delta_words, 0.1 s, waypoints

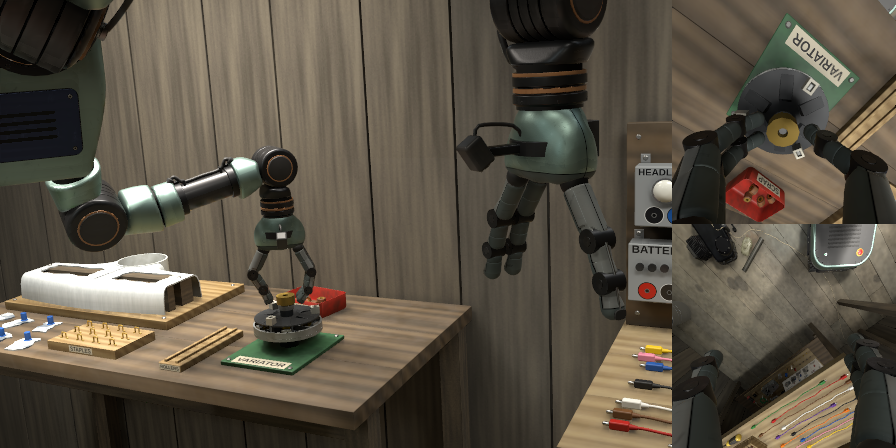R 172 202 670, 0 100 0, -39 0 92, 126, tips 0 -75 146, 12 74 147, -12 74 147. L -123 419 1407, 0 100 0, -100 0 -8, 41, tips 0 30 145, 12 -28 147, -12 -28 147. Base. Camera 1323, -1 21 98, 100 7 0

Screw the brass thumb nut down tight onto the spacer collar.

R near 1 tipaway 0 L right 1 near 1 ccw 41 open 1t500501500i500500500m500500500 B500500500
